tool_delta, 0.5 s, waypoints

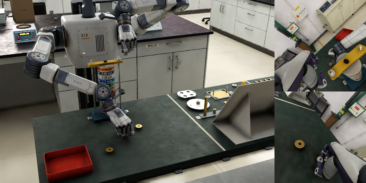R -65 797 1187, 3 100 -3, 75 -4 -66, 7, tips 18 31 106, 18 62 108, 6 44 67, -10 41 60, -22 41 54. L -64 480 1391, 1 100 -2, -21 2 98, 19, tips 17 -23 106, 17 -71 108, 6 -43 74, -10 -40 66, -22 -39 60. Base. Camera 800, 0 43 90, 100 1 0

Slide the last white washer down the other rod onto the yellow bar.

R498486380500500500497t500501499i500497499m500500500r500501500l500500500 L453421586499501553501t500501500i500500500m500500499r500499499l500500500 B500500500
